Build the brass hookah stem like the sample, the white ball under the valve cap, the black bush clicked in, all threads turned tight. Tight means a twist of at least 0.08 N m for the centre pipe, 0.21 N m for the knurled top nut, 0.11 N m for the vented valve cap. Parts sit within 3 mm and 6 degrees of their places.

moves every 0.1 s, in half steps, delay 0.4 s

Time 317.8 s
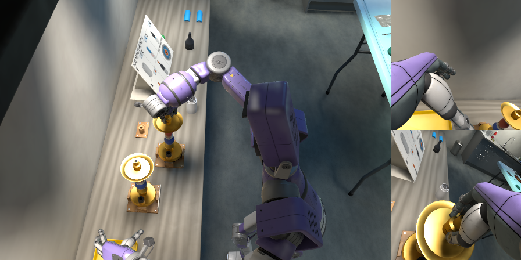C554 R476808487500600501540499592028t515525624i524567625m506568625r490543556e527744501 L450767343496564577600500505096t515512623i521394624m504394625r487393622e529786287

R499500498499382498500
R500500500500384500500r500500502
R501500502500382500500
R500500500498388501500
R498500501498396501500
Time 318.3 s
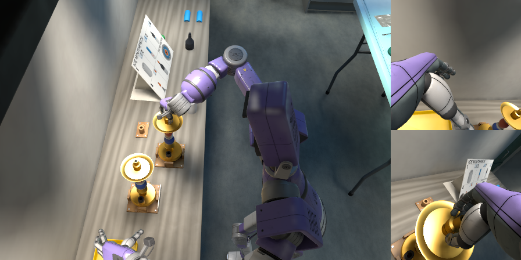C554 R475808487500600501448500586035t514522624i524572625m506572625r490540564e545748514 L450766343496564577600500505096t515512623i521394624m504394625r487393622e529786287

R498500501497402500500
R498500501499404498500
R498500501499406498500
R498498501500402500500
R500500500500402500500
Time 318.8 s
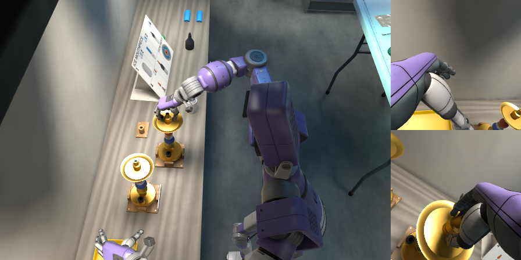C554 R476808487500600502400500503036t514522624i524572625m507572625r490540566e566760521 L450766343496564577600500505096t515512623i521394624m504394625r487393622e529786287

R500500500500396500500
R500500497499388498500e412474474
R500500497499384498500
R499498498500382500500
R500500500500382500500e396488447
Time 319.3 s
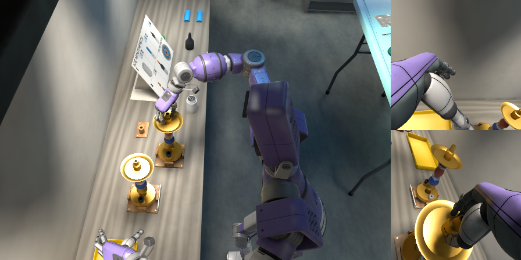C554 R476808487500600501432501427036t514522624i524572625m507572625r490540566e562759521 L450767343496564577600500505096t515512623i521394624m504394625r487393622e529786287

R502500499502380499500
R502500499502390499500e416486441
R502500499503408498500
R501500502503436498500
R501502502502468499500
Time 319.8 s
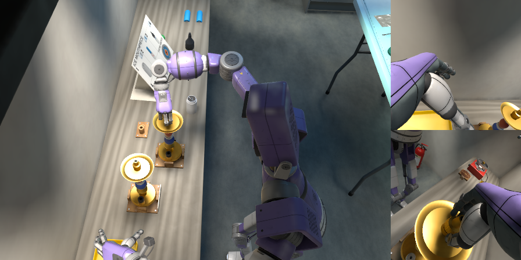C554 R476808487499600500525500403036t514522624i524572625m507572625r490540566e538754511 L450766343496564577600500505096t515512623i521394624m504394625r487393622e529786287

hold
hold
hold
Rt501504500i500496500m500495500
hold
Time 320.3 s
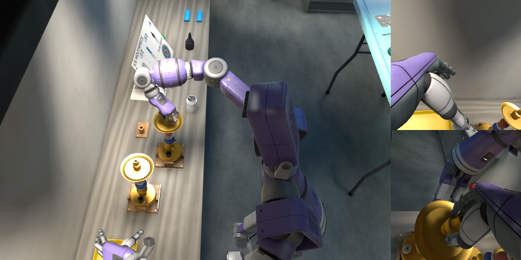C554 R476808487500600500581500442036t514522624i524572625m507572625r490540566e524753501 L450767343496564577600500505096t515512623i521394624m504394625r487393622e529786287

Ri500496500
Rt500503500i500496500m500495500
Rt500503500i500496500m500495500
Ri500496500m500495500
Rt500498500i500496500m500501500
R500500500500504500500t500504499i499499500m500498499
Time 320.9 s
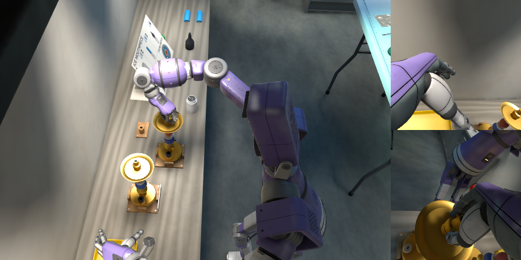C554 R476808487500600500581500442028t515525624i524568625m507567625r490540566e524753501 L450767343496564577600500505096t515512623i521394624m504394625r487393622e529786287

R498500501500528500500t501512497i499496498m499494497r500500497
R498502501500556500500t501515496i499495498m499492497e528498524
R501502502500586500500t501511497m500495498r500500497
R501500502501604502500t503512497m500495498r500500497
R500500500500614503500t503514497i499493498m500494498r500500497e594506559
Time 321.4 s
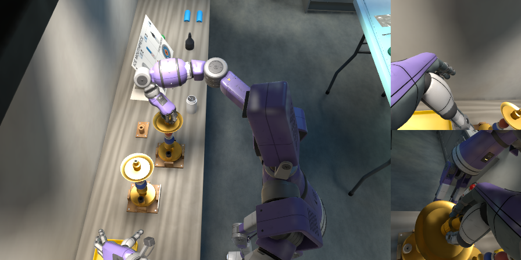C554 R476808487500600500580500440025t515525624i524565626m507565625r490540566e525753501 L450767343496564577600500505096t515512623i521394624m504394625r487393622e529786287

R500500500498620501500t504516496i498492498m500493498
R500500500498618501500t504518495m500492497r500500497
R500500500498616501500i498491498
R502500499500612503500r500501497
R502500499500606503500t504517495
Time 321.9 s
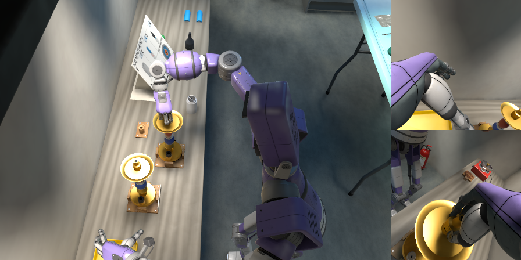C554 R475808487500600501509502400021t514528624i524565625m506563625r490540561e539753512 L450767343496564577600500505096t515512623i521394624m504394625r487393622e529786287

R500500500500598503500
R500500500500598503500i499491497r500501499
R500500497500598503500
R499502498500596503500
R499502498500596500500r499501499
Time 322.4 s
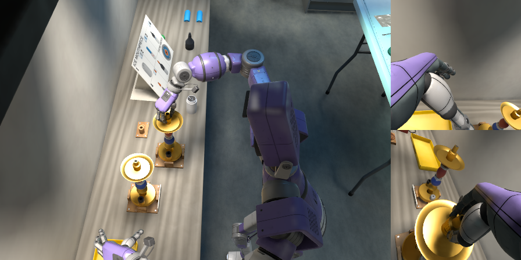C554 R475808487500600501423501437021t514528624i523565625m507563625r490541557e563759521 L450767343496564577600500505096t515512623i521394624m504394625r487393622e529786287

R499500498500606500500e450472491
R499500498501614502500
R500500500502616503500
R499500498503618500500e394456461
R497502500503618500500e394450451
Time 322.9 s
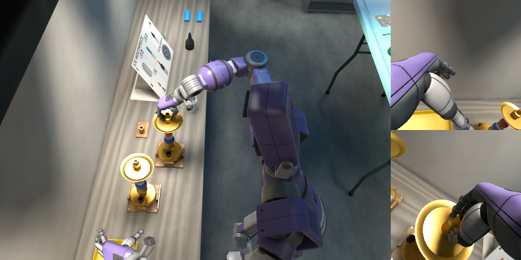C554 R476808487501600500402501518021t514528624i524564625m507563625r490543556e566760521 L451766344496564577600500505096t515512623i521394624m504394625r487393622e529786287

R497500500503618500500
R498500501503620500500t505518495e406474441
R500502500502618499500
R500500500502606499500e437488450
R500500500502582499500e454480457
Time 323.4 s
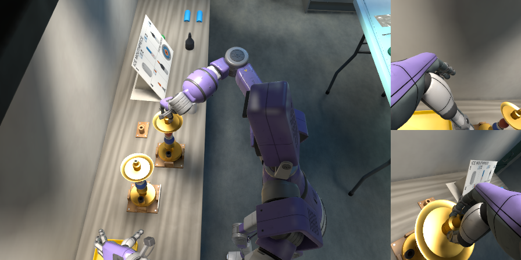C554 R476808487500600500463500593021t514528624i524564625m507563625r489543556e545750514 L451766343496564577600500505096t515512623i521394624m504394625r487393622e529786287

R498500501503552500500
hold
R498500501500506500500
Re500492497
hold
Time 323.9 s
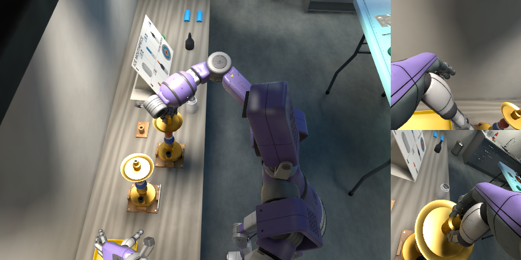C554 R476808487500600500548500588021t514528624i524564625m507563625r489543556e527745501 L450766343496564577600500505096t515512623i521394624m504394625r487393622e529786287

hold
Rt505515496i498492498m499494498
R498500501500498500500t502506498i499497499m500498499
Rt500499500i500501500m500501500
R500502500500496500500
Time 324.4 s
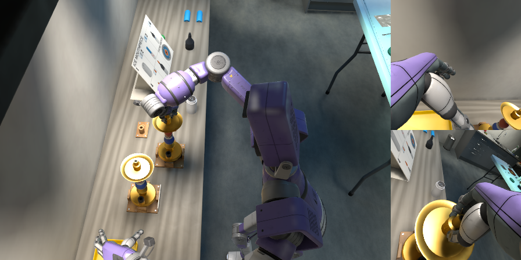C554 R476808487500600501553500585021t514528624i524564625m507563625r489543556e526744499 L450767343496564577600500505096t515512623i521394624m504394625r487393622e529786287

R500502500502474499500t500499500i500502500m500502500
R498500501502444499500t500498500i500502500m500502500
R498500501500414500500t500496500i500504500m500505500
R500500500499396498500t500495500i500505500m500507500r500498505e563496545
R501500502499384498500r501497506
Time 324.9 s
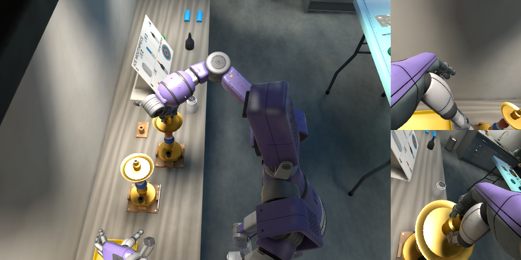C554 R476808487500600501550500587025t514526624i524566625m506564625r489543556e526744500 L450767343496564577600500505096t515512623i521394624m504394625r487393622e529786287

R500500500500384500500t501499500m500503500r501497507
R500502500500382500500r501499506
R500500500500382500500r500500504
R500498500500382500500
R500500500499386498500
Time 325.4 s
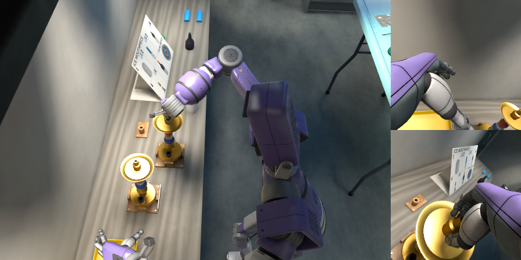C554 R475808487500600501470499595036t514521624i524572625m506572625r490540561e538744508 L450766343496564577600500505096t515512623i521394624m504394625r487393622e529786287

R500500500499390498500r500500501
R498500501498398501500
R498500501498402501500
R498500501497404500500
R500500500499406498500
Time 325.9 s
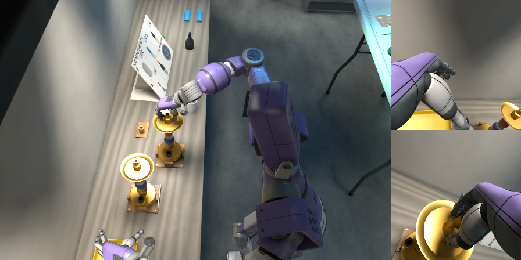C554 R476808487501600501403500523036t515522624i524572625m506572625r490540565e562756520 L450766343496564577600500505096t515512623i521394624m504394625r487393622e529786287

R500500500500404500500
R500500500500400500500
R500500500499394498500
R499500498499388498500
R499500498500382500500e395478459
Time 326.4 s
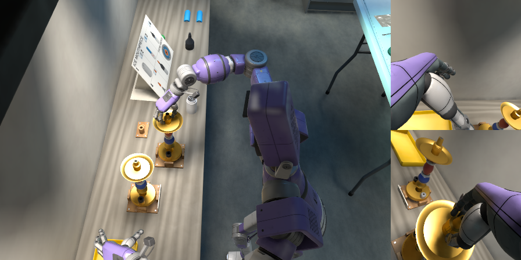C554 R476808487500600501419501441036t515522624i524572625m506572625r490540566e566759521 L450767343496564577600500505096t515512623i521394624m504394625r487393622e529786287

R500500497500380500500
R502498499502382499500
R503500500502382499500e404494440
R501500502502396499500e424486445
R501500502503414498500
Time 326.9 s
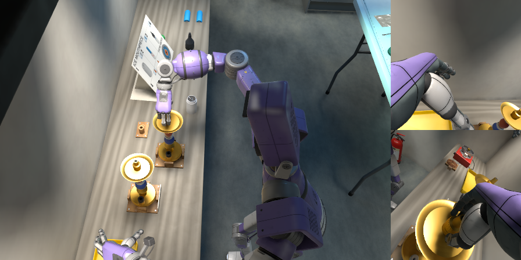C554 R475808487499600500502500400036t515522624i524572625m506572625r490540566e546755515 L450767343496564577600500505096t515512623i521394624m504394625r487393622e529786287

R501498502503448498500
R501500502502480499500
hold
hold
Ri500499500m500499500
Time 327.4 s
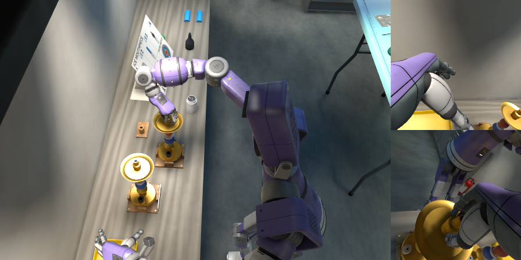C554 R476808487500600500579500439036t515522624i524572625m506572625r490540566e526753502 L450767343496564577600500505096t515512623i521394624m504394625r487393622e529786287

Rt500504500i500496500m500496500
Rm500496500
Ri500496500m500496500
Rt500503500i500496500m500496500
Ri500496500m500496500
Rt500498500i500496500m500496500
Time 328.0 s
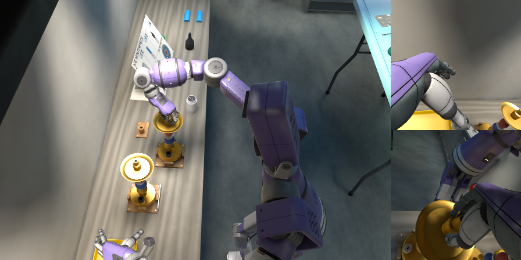C554 R476808487500600500581500442034t515522624i524571625m506571625r490540566e524753501 L450767343496564577600500505096t515512623i521394624m504394625r487393622e529786287

R500500500500504500500i500496500m500496500
R500500500500528500500t500502500i500499500m500499500
R500502500501556502500t501510499i499497499m500497499r500501498e528500526
R500502500501586502500t501513498i499496499m500496498r500500497
R500500500498604501500t502514497i499494498m500494497e574502554
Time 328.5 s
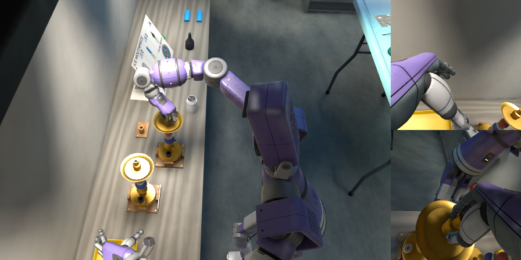C554 R476808487500600500581500442025t515525624i524565625m506565625r490540566e524753501 L450767343496564577600500505096t515512623i521394624m504394625r487393622e529786287

R500500500498616501500t502514496i499493498m499493497r500500497
R500500500498616501500t502516496i499492498r500500497
R500500500498616501500t503518495i499491497m499492497e605514548
R500500500500618503500m500492497r500500497
R500500500500614503500t503519495i498489497m500490497
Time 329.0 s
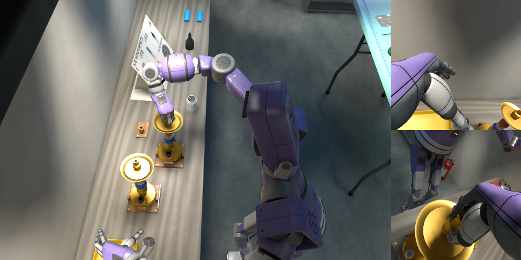C554 R476808487500600501538501408023t514527624i524564625m506564625r490540564e534753509 L450767343496564577600500505096t515512623i521394624m504394625r487393622e529786287

R500500500500608503500i498490497r500501497
R500500500500600503500
R500502500500596503500
R500502500500594503500r500501498
R498502501501596502500
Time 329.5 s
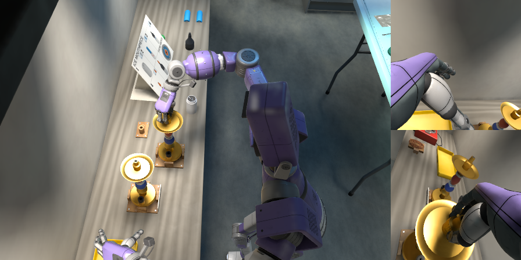C554 R476808487501600501441501419022t514527624i524563625m506563625r490540559e559757520 L450767343496564577600500505096t515512623i521394624m504394625r487393622e529786287

R498502501500596500500
R498502501500602500500
R498502501501612502500
R498502501503616500500
R498500501503620500500
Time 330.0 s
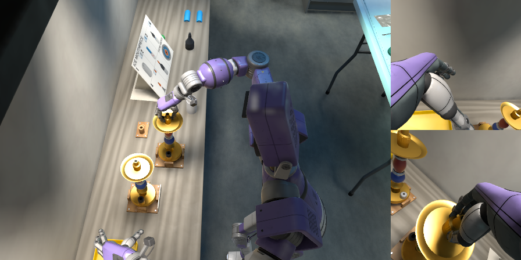C554 R476808487500600500400500492021t514527624i524563625m506563625r490542556e567761522 L450766343496564577600500505096t515512623i521394624m504394625r487393622e529786287

R498502501503618500500t504520494m500491496r500501500e390458449
R500502500503618500500
R500500500502618499500e406474441
R500502500502618499500e418474439
R498500501503604498500e436474446
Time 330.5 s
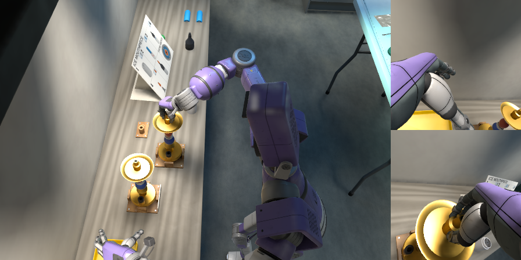C554 R476808487500600499437500578021t514527624i524563625m506563625r490542556e550754517 L450767343496564577600500505096t515512623i521394624m504394625r487393622e529786287

R498500501503582498500e454480457
R500500500502550499500
R500500500502524499500
hold
R498500501
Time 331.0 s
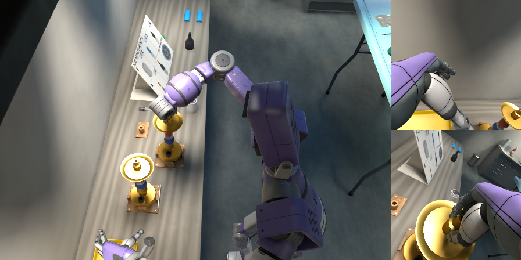C554 R476808487499600500532500595021t514527624i524563625m506563625r490543556e529746503 L450766343496564577600500505096t515512623i521394624m504394625r487393622e529786287

Rt503517495i499491497m500493497
Rt501507498i499496499m500497499
R498500501500498500500t500499500i500501500m500501500
Rt500499500m500501500
Rt500499500i500502500m500502500
R500502500500480500500t500498500i500502500m500502500
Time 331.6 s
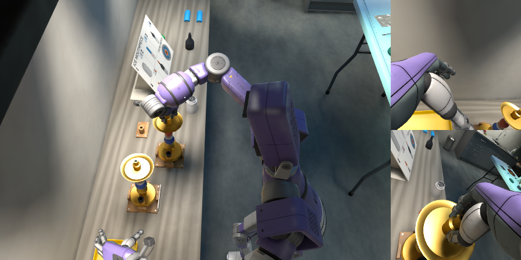C554 R476808487500600501553499585022t514527624i524563625m506563625r490543556e525745500 L450767343496564577600500505096t515512623i521394624m504394625r487393622e529786287

R500502500500450500500t500496500i500505500m500505500e522490516
R501500502500418500500t501495500i500506500m500508500r500498505
R501498502500398500500t501498500i500505500m500506500r500499505
R500500500499386498500r500499505e572508551
R499500498499384498500r500499505
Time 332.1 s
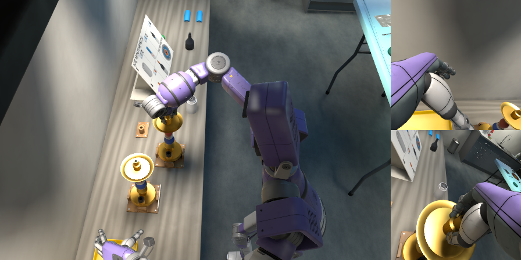C554 R476809487500600501544499590027t514524624i524566625m506566625r490543556e526745500 L450767343496564577600500505096t515512623i521394624m504394625r487393622e529786287

R499500498500384500500r500499505
R500500500500382500500r500499504
R501500502500384500500
R501500502500384500500
R500500500500388500500
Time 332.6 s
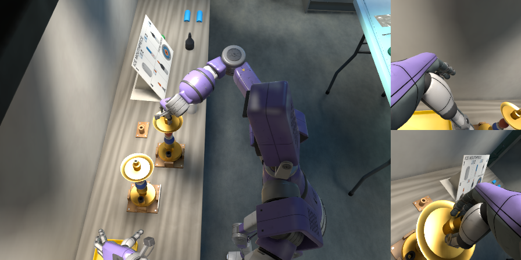C554 R475808487500600500454500589036t515521624i524572625m506573625r490541563e541746511 L450767343496564577600500505096t515512623i521394624m504394625r487393622e529786287

R498500501499396498500
R498500501497404500500
R498500501497406500500
R500500500500406500500
R500500500500402500500
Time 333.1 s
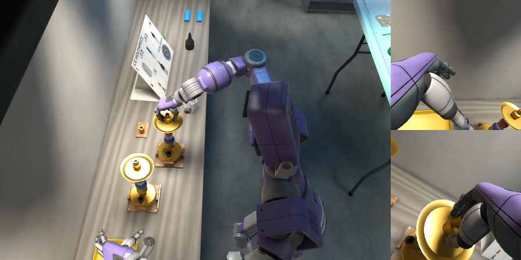C554 R476808487500600502400500508036t515521624i524572625m506573625r490540566e565758521 L450766343496564577600500505096t515512623i521394624m504394625r487393622e529786287

R500500500500400500500
R500500500499394498500
R499500498500388500500
R499500498500382500500e398480463
R500500497500382500500
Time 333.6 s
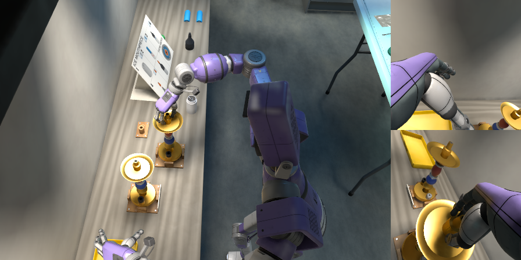C554 R476808487500600501428501431036t515521624i524572625m506573625r490540566e564759521 L450766343496564577600500505096t515512623i521394624m504394625r487393622e529786287

R502498499502382499500
R502498499502382499500e402488439
R501500502503396498500
R501500502503410498500e442486451
R503502500503440498500
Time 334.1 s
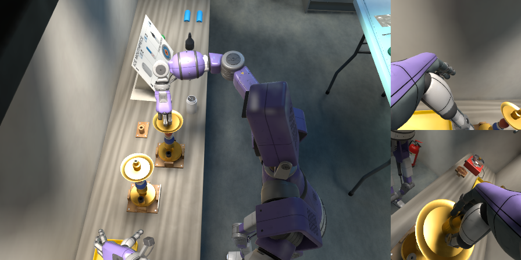C554 R476808487499600500520500402036t515521624i524572625m506573625r490540566e542755513 L450767343496564577600500505096t515512623i521394624m504394625r487393622e529787287

R501500502502474499500
R501500502
hold
Rm500499500
Rt500505500i500495500m500495500
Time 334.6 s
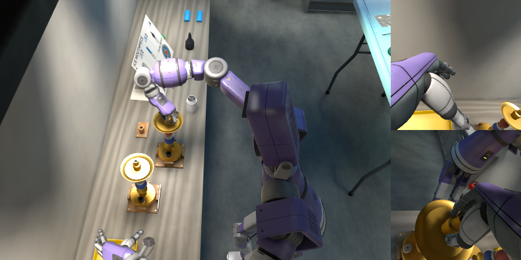C554 R476808487500600500581500441036t515521624i524572625m506573625r490540566e525753501 L450767343496564577600500505096t515512623i521394624m504394625r487393622e529786287

hold
Ri500495500m500495500
Rt500499500i500495500m500495500
Ri500495500m500495500
R500500500500498500500i500495500m500495500
Ri500499500m500497500
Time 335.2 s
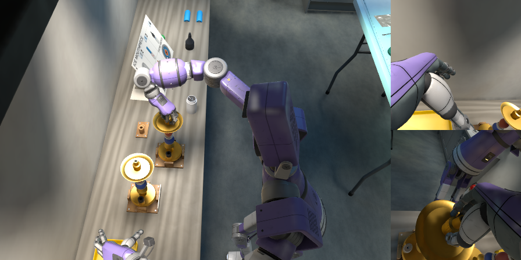C554 R476808487500600500581500442030t515524624i524568625m506569625r490540566e524753501 L450767343496564577600500505096t515512623i521394624m504394625r487393622e529786287

R500500500500500500500t501508499i499497499m500497499r500500499
R498502501500518500500t501516497i498493498m500494497r500500497
R498502501500546500500t502521495i498490497m500491496
R500502500500576500500t502519495r500500497e542502535
R500502500501598502500t502519494i499489496m499489495r500500497
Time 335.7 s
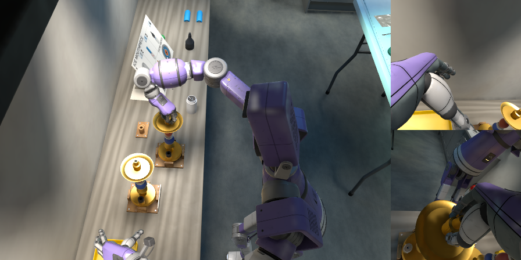C554 R476808487500600500582500442026t515523624i524563626m506564626r490540566e524753501 L450767343496564577600500505096t515512623i521394624m504394625r487393622e529786287

R500500500500612503500t502517495i499490497m499490496
R498500501498616501500t502515496i499491497r500500497e600508557
R498500501498616501500t502517495r500501497
R498502501498616501500t503519495i498490497m500489496
R498500501500612503500r500501497
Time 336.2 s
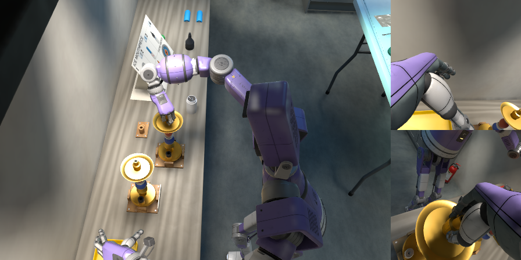C554 R476808487500600501546501411022t515527624i524562625m507563625r490540562e533753507 L450766343496564577600500505096t515512623i521394624m504394625r487393622e529786287

R498500501500608503500r500501498
R498502501500602503500
R501502502498600501500
R501502502500594500500t503520494r500501499
R498502501500594500500
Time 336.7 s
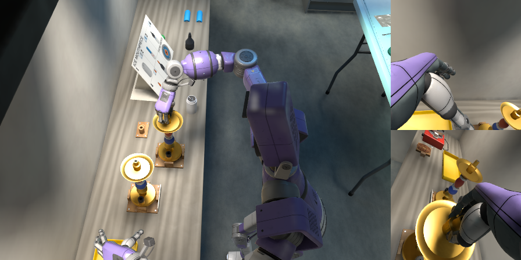C554 R476808487500600501448501414021t514526624i524562625m507563625r490541558e557757519 L450766343496564577600500505096t515512623i521394624m504394625r487393622e529786287

R498502501500598500500
R500502500501602502500
R500502500501610502500e436466486
R500502503500614503500
R500502503500618500500
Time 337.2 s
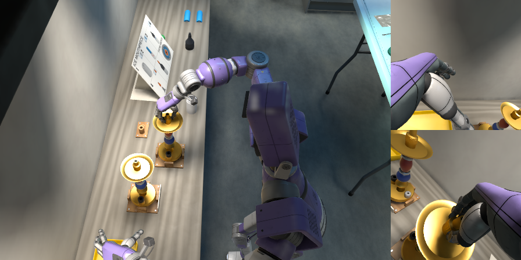C554 R475808487500600501401500485021t514526624i524562625m507563625r490543556e567761522 L450767343496564577600500505096t515512623i521394624m504394625r487393622e529786287

R500502500500620500500e391456453
R500502500502620499500e393452443
R501502502502620499500
R501502502502620499500e411482440
R500502500499610498500e428488447
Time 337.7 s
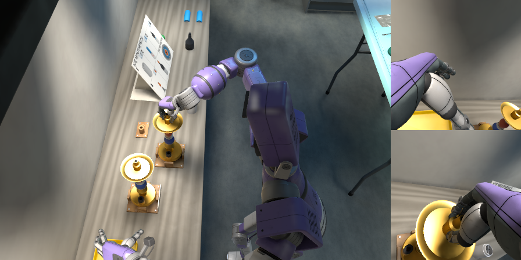C554 R475808487499600500430499571021t514526624i524562625m507563625r490543556e552754517 L450767343496564577600500505096t515512623i521394624m504394625r487393622e529786287

R502502499499594498500e447484455
R502500499500566500500e467484467
R500500500502534499500
Rt504517495i498492497m499490496
R500502500499502498500t504514497i498494498m499492497
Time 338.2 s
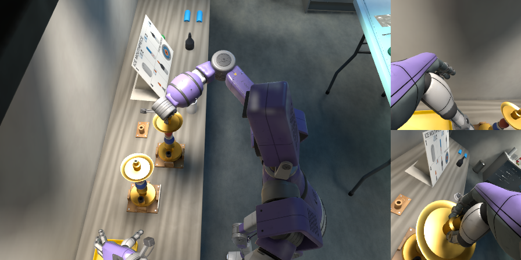C554 R476809487499600501525499597021t514526624i524562625m507563625r490543556e530747504 L450767343497564577600499505096t515512623i521394624m504394625r487393622e529786287

hold
hold
Rt502508498i499496499m500496498
Rt500501500i500499500m500499500
Rt499499500i500501500m500501500
